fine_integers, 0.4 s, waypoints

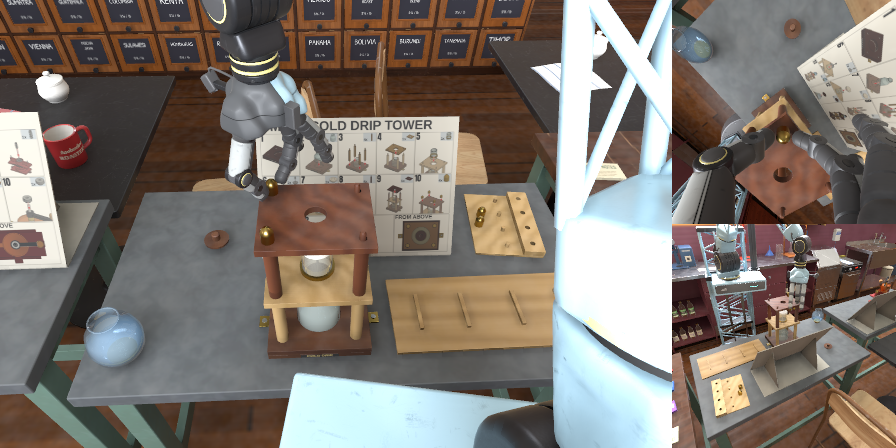R 488 333 319, 2 0 -100, 87 -50 2, 23, tips 0 -25 176, 30 97 175, 0 21 178, -30 102 173. Camera -33 167 765, 70 9 -71, 13 -99 1
48772,33297,31918,27046,15699,231,2269,0,-2468,17591,3034,9687,17462,0,2132,17806,-3034,10189,17337

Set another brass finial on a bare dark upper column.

48769,33294,31922,27047,15696,229,3031,0,-2858,17587,3034,12303,15822,0,2612,17792,-3034,12366,15850
